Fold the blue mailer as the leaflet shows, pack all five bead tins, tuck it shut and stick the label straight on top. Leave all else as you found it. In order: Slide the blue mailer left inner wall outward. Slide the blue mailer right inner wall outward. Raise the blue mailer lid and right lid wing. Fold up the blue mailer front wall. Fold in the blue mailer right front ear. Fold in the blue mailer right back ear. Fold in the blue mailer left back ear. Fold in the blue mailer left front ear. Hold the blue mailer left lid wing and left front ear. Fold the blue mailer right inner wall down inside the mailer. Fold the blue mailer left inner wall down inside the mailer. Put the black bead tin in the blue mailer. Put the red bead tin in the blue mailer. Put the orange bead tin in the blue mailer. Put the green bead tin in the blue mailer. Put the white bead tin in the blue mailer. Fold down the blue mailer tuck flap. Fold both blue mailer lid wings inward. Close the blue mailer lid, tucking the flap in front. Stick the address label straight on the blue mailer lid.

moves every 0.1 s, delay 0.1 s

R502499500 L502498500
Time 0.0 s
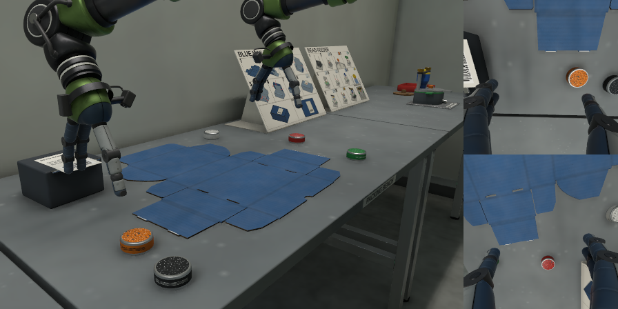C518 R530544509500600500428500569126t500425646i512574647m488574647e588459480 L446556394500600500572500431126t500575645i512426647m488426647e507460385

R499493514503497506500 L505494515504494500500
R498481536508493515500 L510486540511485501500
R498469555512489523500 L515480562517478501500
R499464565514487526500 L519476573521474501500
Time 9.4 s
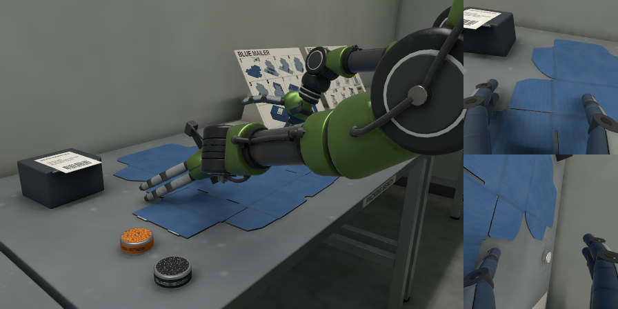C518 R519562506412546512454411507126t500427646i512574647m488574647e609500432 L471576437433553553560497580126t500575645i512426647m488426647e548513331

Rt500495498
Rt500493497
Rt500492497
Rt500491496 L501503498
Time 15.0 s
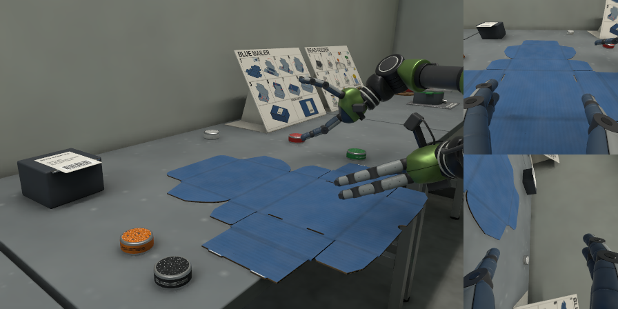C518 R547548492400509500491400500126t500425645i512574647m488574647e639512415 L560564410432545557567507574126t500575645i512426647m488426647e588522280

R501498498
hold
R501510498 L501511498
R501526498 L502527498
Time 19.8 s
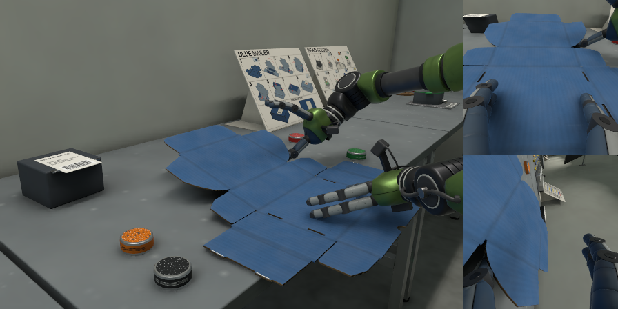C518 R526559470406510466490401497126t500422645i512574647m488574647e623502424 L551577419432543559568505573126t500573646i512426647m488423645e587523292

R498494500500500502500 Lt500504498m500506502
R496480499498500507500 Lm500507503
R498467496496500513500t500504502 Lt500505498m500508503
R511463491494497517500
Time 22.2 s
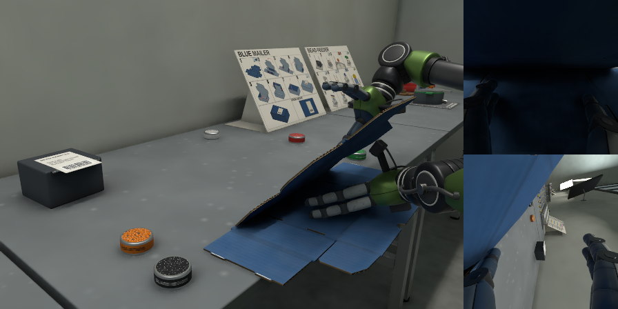C518 R553545442420517442486402490126t500426646i512574647m488574647e642518401 L550577418431543558566506575126t500576645i512426647m488426647e587523293

Lt500499500
hold
Lt500498501
hold
hold
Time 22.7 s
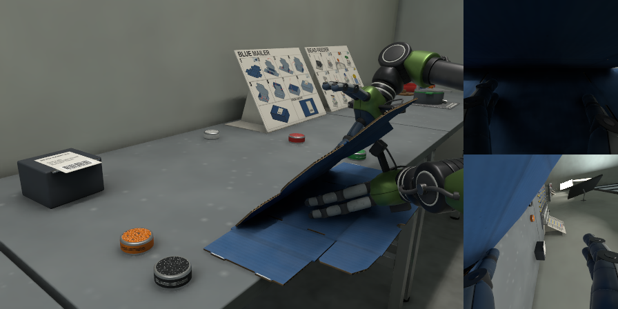C518 R553545442420517442486401490126t500424645i512574647m488574647e642518401 L550577419431543558566506575126t500576645i512426647m488425647e587523293

hold
Lt500498501m500509503
hold
Rt500498499 Lt500498501
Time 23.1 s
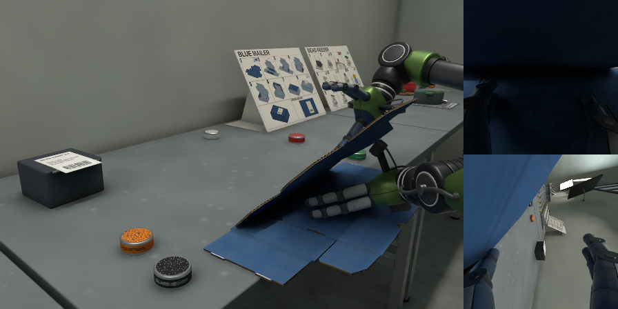C518 R553545443420517442486402490126t500424645i512574647m488574647e642518401 L550577419431543558567506574126t500575645i512426647m488425646e587523293

Lm500510503
Lt500498501
Rt500498500
Lm500511504
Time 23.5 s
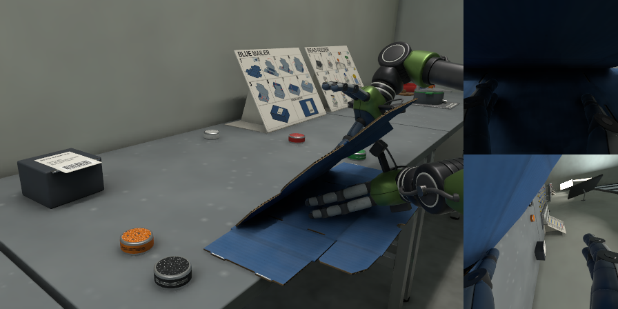C518 R553545443420517442486402490126t500424645i512574647m488574647e642518401 L550577419431543558567506574126t500575646i512426647m488424646e587523293

Lt500499501
Lm500512504
Rt500499499
Lm500513504
hold
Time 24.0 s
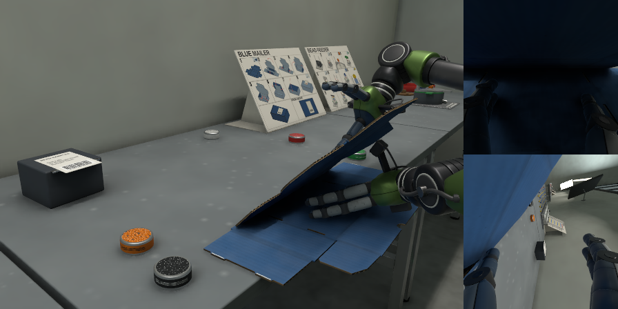C518 R553545443420518442486402490126t500424646i512574647m488574647e642518401 L551577419432543559567506574126t500574646i512426647m488424646e587523293

hold
Lt500500499m500513505
Lm500514505
R498496506497500504500t500499499
R496491514492500511500
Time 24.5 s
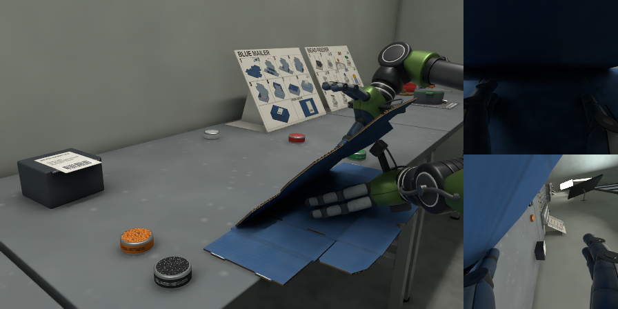C518 R553545443420517442486401490126t500424645i512574647m488574647e642518401 L550577419431543558567506574126t500575645i512426647m488425646e587523293

R493486521488501516500
R491485525487502518500
R487487527488505517500 Lt500498501
R481490529490508515500
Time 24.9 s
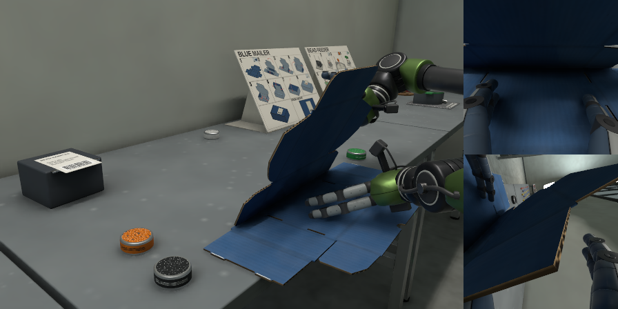C518 R551540449419495442504400502126t500424645i512574647m488574647e640516407 L550577418431544558566506575126t500576644i512426647m488426647e587523293

R474498533493511511500t500501501 Lt500498502
R470507538497513506500 Lt500497502
R483513544499511501500
R504512550501508498500
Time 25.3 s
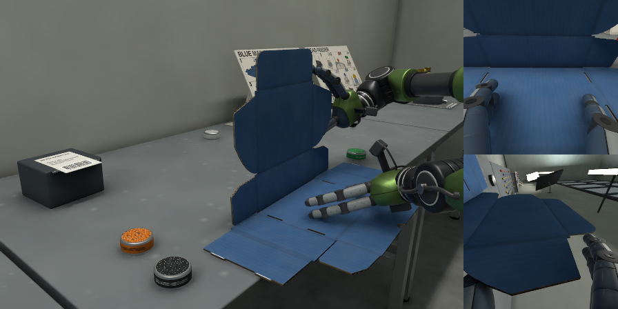C518 R542539461414481453517402509126t500424645i512574647m488574647e636511415 L550577418431543558566506575126t500576645i512426647m488426647e587523293

R526507548503504493500
R539501540507501486500 Lt500496501
R545498531509498481500
R547495526510497479500
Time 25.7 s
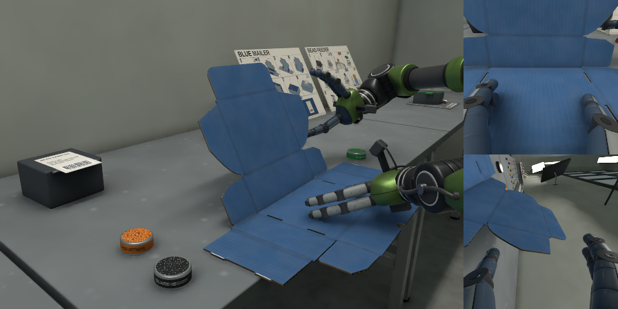C518 R550541476411491456508400504126t500425645i512574647m488574647e635505426 L550577419431544558567506574126t500576645i512426647m488426647e587523292

R536496519508497484500
R521497510505498490500
Lt500496502
R501500500
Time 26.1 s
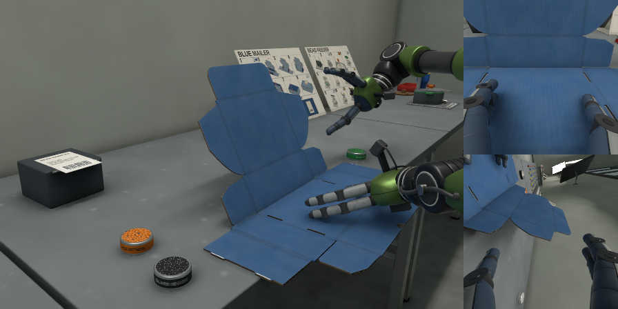C518 R562541482412510454491401495126t500425645i512574647m488574647e639505428 L550577419431543558567506574126t500575645i512426647m488425646e587523293

hold
hold
R497510495505500498500 L502510497499501499500m500514505
R495523488511500496500 L501508497500500498500
R494534480516501493500 L501505497501500497500
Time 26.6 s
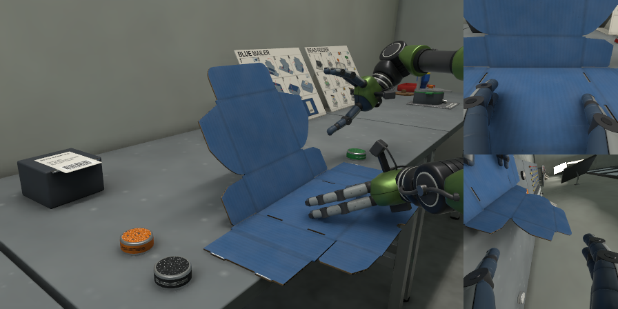C518 R562541482412512454490401494126t500425645i512574647m488574647e639505427 L550577419431543558567506574126t500575646i512426647m488425646e587523292

R494538476519501492500 L501503497503500497500
R494535478517501492500 L502501498504500496500t500498501m500514504
R495531481514501494500 L504499499506500495500
R497526488509501496500 L506499500t500502499m500511503
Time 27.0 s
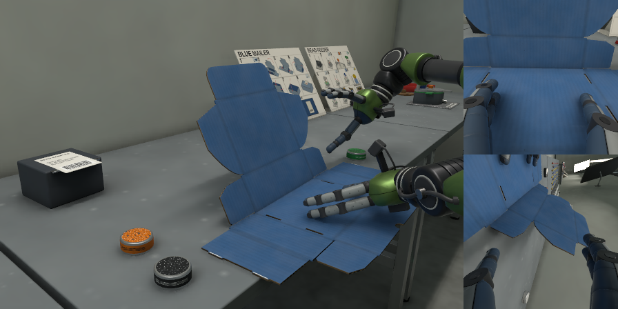C518 R560554476413528458482405475126t500425645i512574647m488574647e640512416 L549576418431543558566505575126t500572647i512426647m488428648e587523292

R499521493 L507500500504501496500t500503499
R500514498 Lm500508502
hold
Lm500507502
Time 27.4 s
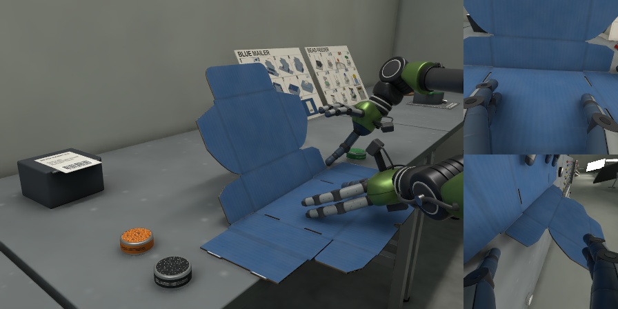C518 R559561473414534461479408467126t500427646i512574647m488574647e641514412 L548576418431542559566502575126t500575646i512426647m488430648e587523291

R499503498t500495498 Lm500506502
Lm500506502
Rt500493497 Lm500506502
R503502495t500492496 Lm500506502
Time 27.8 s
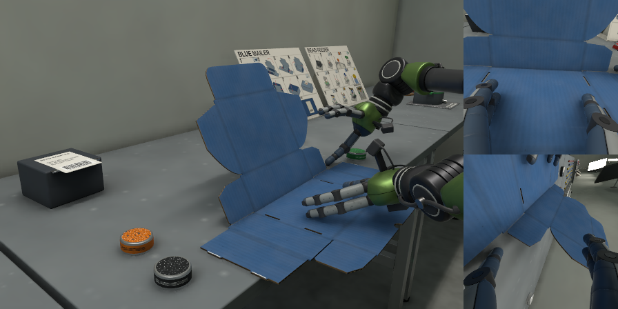C518 R559562473414535462478408467126t500430647i512574647m488574647e641514412 L549576418432542560567501575126t500575646i512426647m488428647e587523291

R508502491t500491496
R514502488499501500500t500490496 Lm500505502
R517502489499503500500
R514503491499504500500t500489495
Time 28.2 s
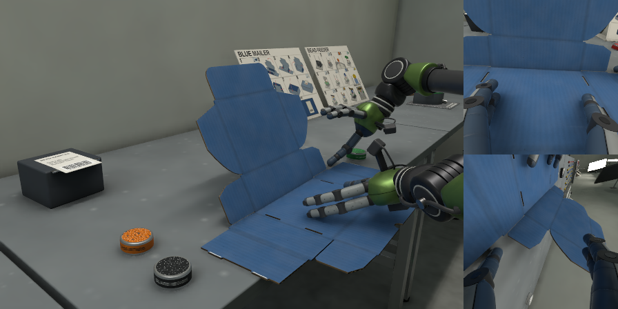C518 R561562472414534462478408466126t500429647i512574647m488574647e642515410 L549576418432542560567501574126t500575646i512426647m488428647e587523291

Rt500489495 Lm500504502
Rt500488494
Lm500503501
Rt500487494
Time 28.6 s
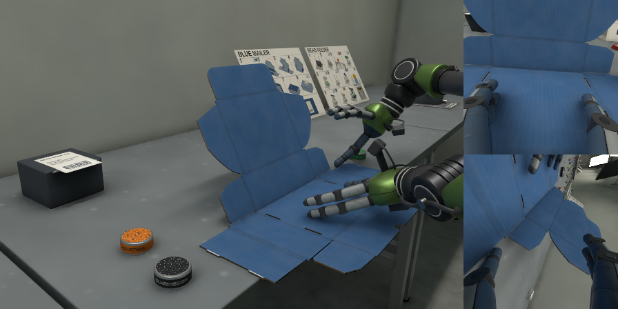C518 R564561470413534465478408466126t500428647i512574647m488574647e645517406 L550576418432542560567501574126t500575646i512426647m488428648e587523291

R502503498t500487494 L504501500m500502501
R504495502494499502500t500486494 L501491501497501494500m500502500
R508483508489499507500t500486493 L496477502491501488500m500501500
R517471509484496510500 L487469503483501481500
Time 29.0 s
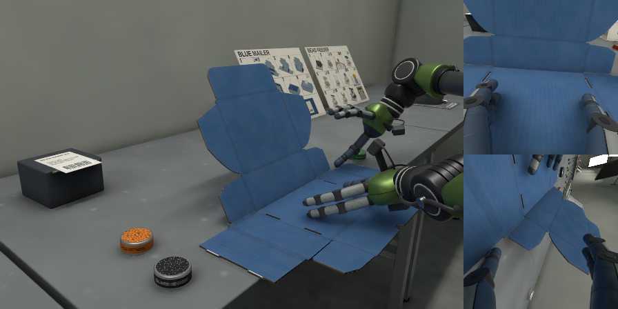C518 R564561470412533464479408467126t500426646i512574647m488574647e645517406 L549576418432544560567501575126t500575646i512426647m488429648e587523291

R528462506484493510500 L478472504475501475500m500497499
R539464493487490509500t500505502 L471480503470502472500m500496499
R546472480492489508500t500509505 L469484503468502470500
R549483467496489507500t500509505 L475488501475502476500
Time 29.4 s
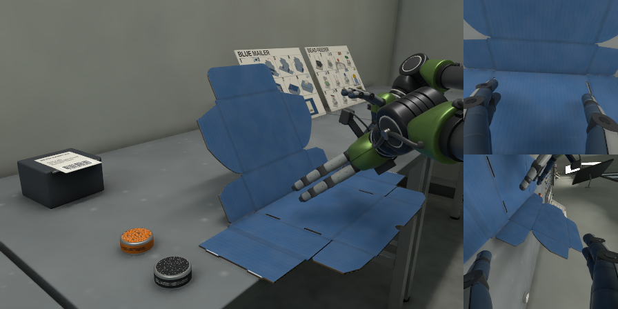C518 R572550472412516455490402483126t500415641i512574647m488574647e646515412 L544568420449572546568502573126t500575646i512426647m488428647e585523298

R549491461500489507500 L484492499485501486500
R549495457502490507500t500503501
R549496456503490508500
R548498454503491508500
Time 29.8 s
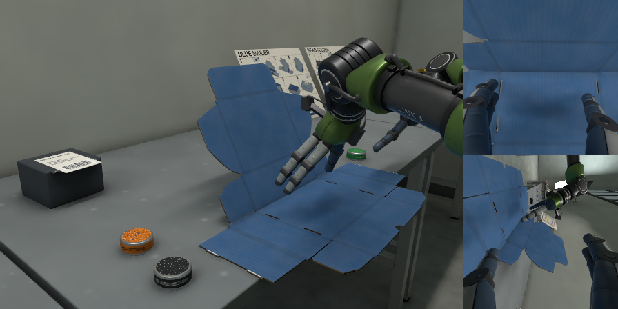C518 R589546461417509444500401485126t500424645i512574647m488574647e652518404 L538565420467590529570503571126t500575646i512426647m488426647e578520312

R545501454502491507500
R538510451500491503500
R529519449497491500500
R521528446495492497500
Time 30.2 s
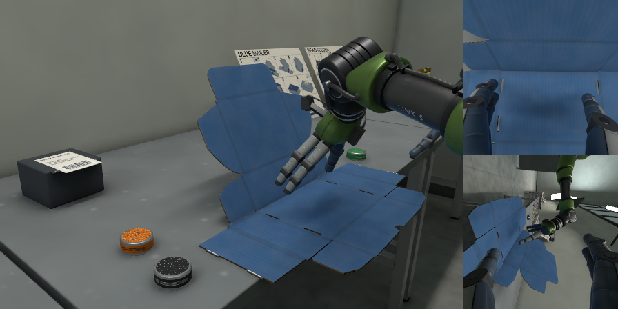C518 R605546445423504437509402483126t500425645i512574647m488574647e657522391 L538565420466590529570503571126t500575646i512426647m488426647e578520312

R516531446494493495500
R512525458495494496500
R507514475
hold
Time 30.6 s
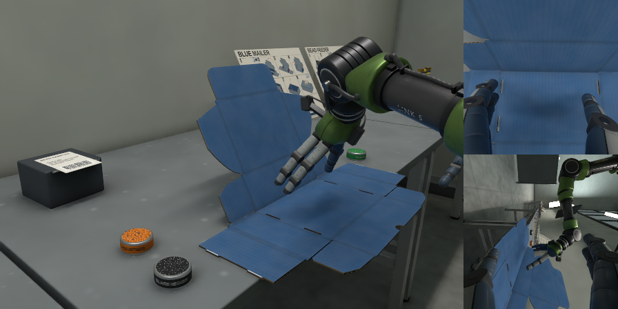C518 R611555428428503430506401490126t500425645i512574647m488574647e658523380 L538565420466590529570503571126t500575646i512426647m488426647e578520312

hold
hold
hold
hold
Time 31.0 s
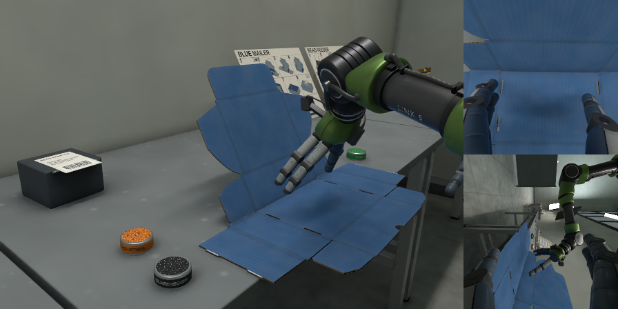C518 R612557426430503429506401491126t500425645i512574647m488574647e658523378 L537565420466590529570504571126t500575646i512426647m488426647e578520312

hold
L501499498
hold
L501499498
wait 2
R487507489499500496500 L498515499
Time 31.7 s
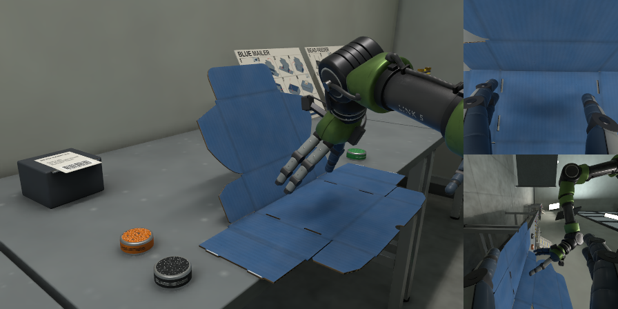C518 R612557426430503429506401491126t500425645i512574647m488574647e658523379 L538565419466590529570504571126t500575646i512426647m488426647e578520312

R474515478497500493500 L497530499
R464522470495501492500 L497535498500501500500
R462524469494502495500 L498528498
R462522476495504498500 L500521499
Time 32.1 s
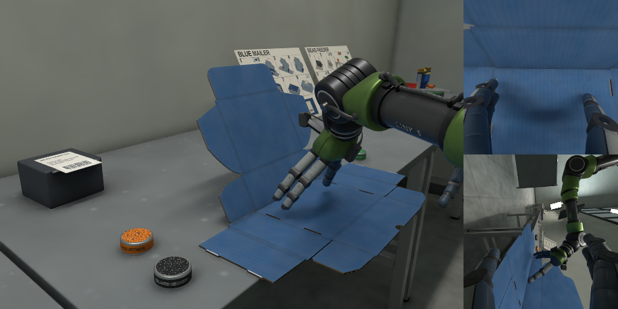C518 R603562419430505429499400494126t500425645i512574647m488574647e658523375 L537574419467590529571504571126t500575646i512426647m488426647e578520312

R463517485496506501500 L500518499500500500500
R465509496498508501500 L501513499
R469500504499508501500 L500512498
R477484507501510499500 Lm500503501
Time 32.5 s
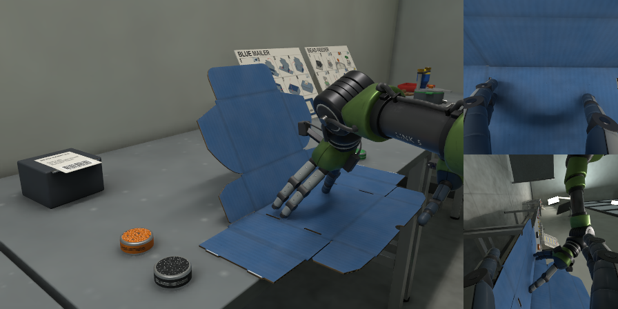C518 R591567414426502433499400499126t500425645i512574647m488574647e659523374 L537577420466589530571503571126t500575646i512426647m488424646e578520312

R485469506502510498500
R485459507503508497500 Lt500499500
R481457511503504497500 Lm500506502
R473463516504501497500t500503502
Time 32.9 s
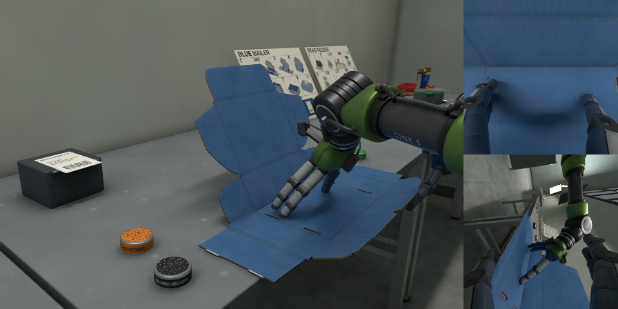C518 R585558417419506442495400497126t500422644i512574647m488574647e660523370 L537577420466589530570503571126t500576645i512426647m488423645e578520312

R468471521504500496500t500505502 Lt500498500m500507503
R463483522506500493500t500506503 Lm500508503
R462492522507500491500t500506503 Lt500497501
R467500518508500491500t500506503 Lm500509504
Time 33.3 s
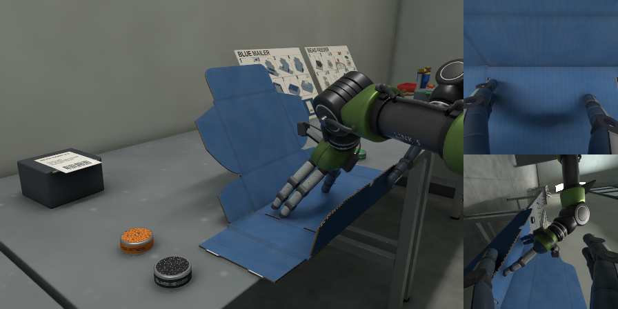C518 R575550423420514442488401492126t500422644i512574647m488574647e658523376 L537577420466589530570503571126t500576644i512426647m488423645e578520313

R474504514507500493500t500507503 Lm500510504
R484504508
R491502505 Lt500496502m500511504
hold
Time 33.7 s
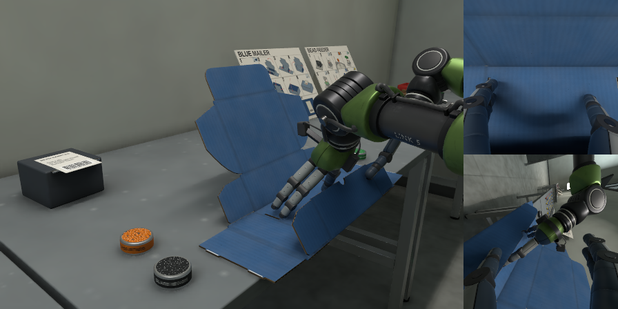C518 R567550427421525443480403486126t500428647i512574647m488574647e653522384 L537577420466589530570503571126t500577644i512426647m488423645e578520313

Rt500500499 Lt500495503m500512505
Rt500499499 Lm500513505
R500501500t500498499
Rt500497499 Lm500514505
Rt500497499 Lt500494502
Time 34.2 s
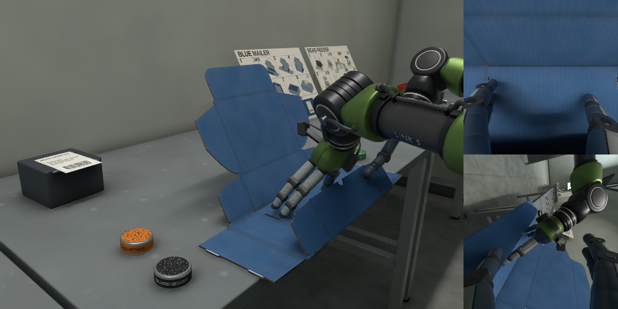C518 R566550427421525444480403486126t500429647i512574647m488574647e653522384 L537577420466589530570503571126t500577645i512426647m488423645e578520313

Rt500496499 Lm500515505
hold
Rt500495498 Lt500493503m500516506
Rt500495498 Lm500517506
Rt500494498
Rt500494497 Lm500518506
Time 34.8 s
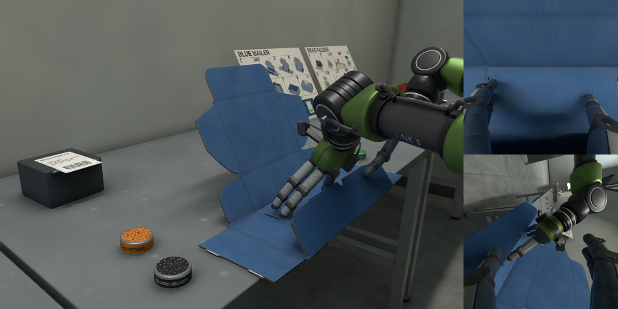C518 R566550427421524444480403486126t500428647i512574647m488574647e653522384 L537577420466589530570503571126t500577645i512426647m488423646e578520313

Rt500494497 Lt500492503
Lm500519506
Rt500494497
Lt500491504m500520506
hold
Lm500521506
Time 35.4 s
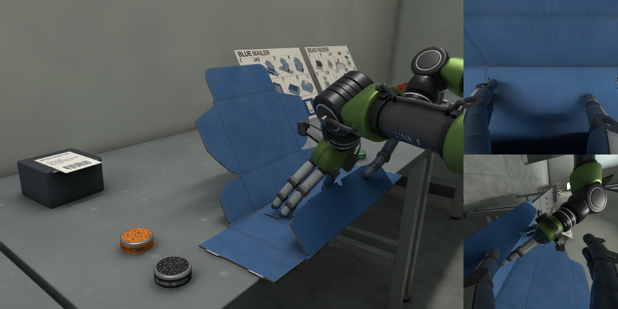C518 R566550427421524444480403486126t500425645i512574647m488574647e653522384 L536577420466589530570503571126t500577645i512426647m488423646e578520313

Lt500490504
Lm500522506
hold
Lt500489504m500523506
hold
R503502500500500500500 Lm500524507
R517499493496499505500 Lt500489504
R533498487492499511500 Lt500488504
R546504485492499512500t500497499 Lm500525507
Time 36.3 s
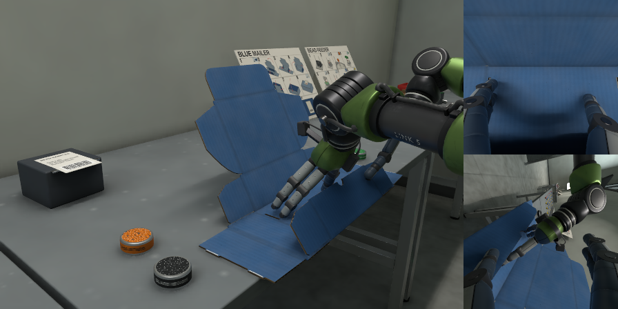C518 R567550427421523443481403487126t500424645i512574647m488574647e654522383 L537577420466589530570503571126t500576645i512426647m488424646e578520313

R551512490494499510500 Lm500526507
R551518506t500500501
R545520523t500503502 Lt500488504m500527507
R527519538499499501500t500504502
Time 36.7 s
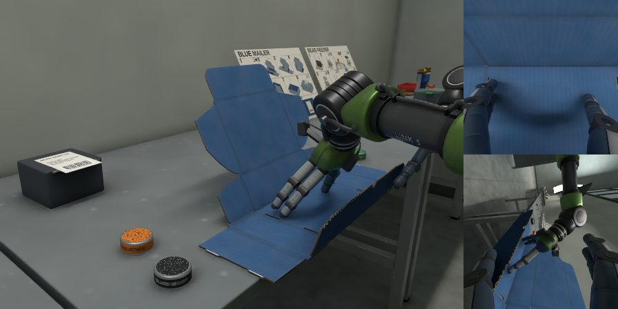C518 R584552424420509441493400494126t500420644i512574647m488574647e658523376 L537577420466589530570503571126t500576645i512426647m488424646e578520313

R505516544499498501500 Lm500527507
R480506541499496501500t500502500 Lm500528507
R463495532500493500500
R452489514500491499500 Lm500528507
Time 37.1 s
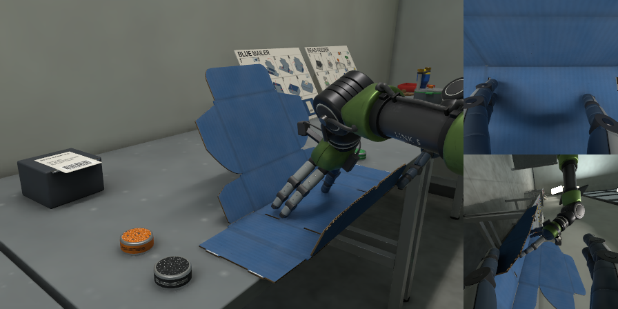C518 R589558437421506439495400496126t500425646i512574647m488574647e655522388 L537577420466589530570503571126t500575645i512426647m488424646e578520313

R448489496501489499500 Lm500528507
R453495476501489500500 Lm500529507
R463502462501490500500 Lt500488505
R479508458500493500500
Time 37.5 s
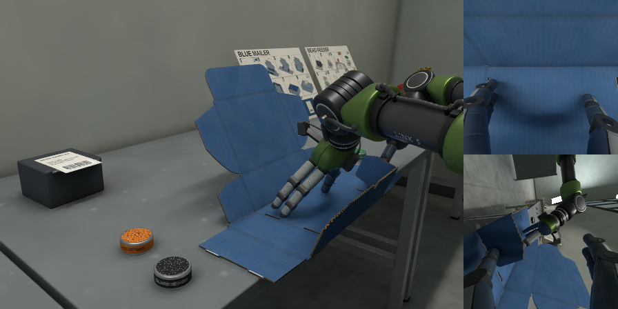C518 R572554438429507430495400495126t500424645i512574647m488574647e647519399 L537577420466589529570503571126t500575645i512426647m488425646e578520313

R491510462500496500500t500501501 Lm500529507
R499508475 Lm500529507
Rt500501501 Lm500529507
R501502496
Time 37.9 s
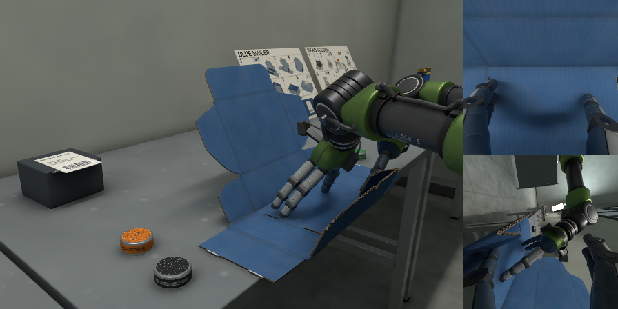C518 R567557425434507425495400494126t500425646i512574647m488574647e648521393 L537577420466589529570503571126t500576645i512426647m488425646e578520313

Rt500501500 Lt500487504m500530507
hold
hold
hold
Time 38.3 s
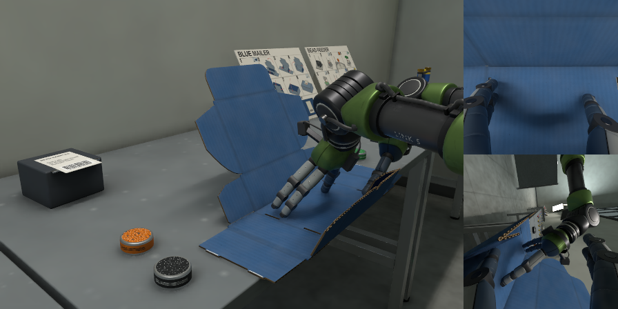C518 R568558424434507426496400494126t500426646i512574647m488574647e648521393 L537577420466589529570504571126t500575645i512426647m488425646e578520313

hold
R499500500
R499501501t500499500 Lt500487505
Rt500499499 Lm500530507
hold
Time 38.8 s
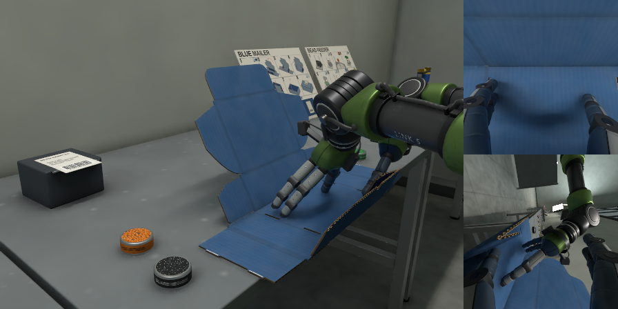C518 R567558424434507426496400494126t500426646i512574647m488574647e648521393 L537577420466589529570504571126t500575645i512426647m488426646e578520313

hold
hold
R502493520500502500500t500499500
R506488539500504500500
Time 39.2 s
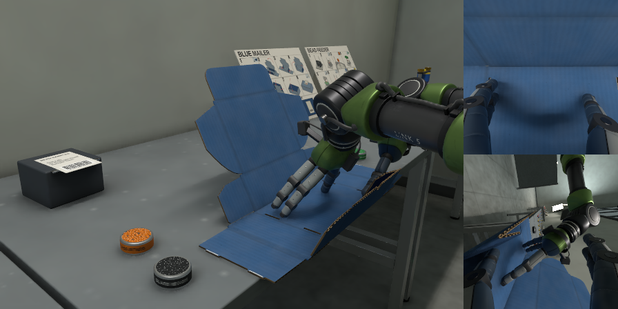C518 R567558425434507426496400494126t500425645i512574647m488574647e648521393 L537577420466589529570504571126t500575645i512426647m488426647e578520313

R517488552500508500500
R527493551501511501500
R524497551506513505500 Lt500486504
R514498554511513509500
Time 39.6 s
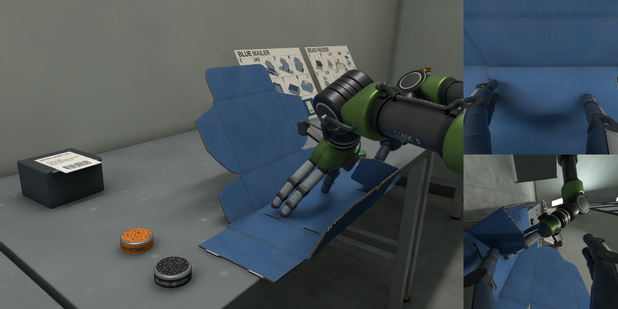C518 R572555439428507431496400495126t500424645i512574647m488574647e647519400 L537577420466589529571504571126t500575646i512426647m488426647e578520313

R502500555515511512500 Lt500487504m500529507
R494503555517510512500
R481507552517509511500
R468511546516509510500
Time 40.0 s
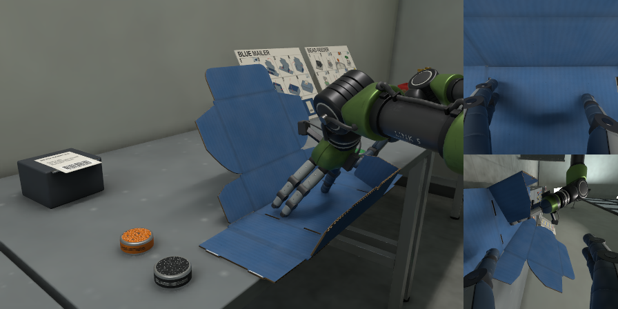C518 R575554458419506442506402480126t500424645i512574647m488574647e648517406 L537577420466589529571504571126t500574646i512426647m488427647e578520313

R454513531513507507500
R448514513510505505500
R454511489505502502500 Lt500489505
R470507472501499500500 Lm500528507
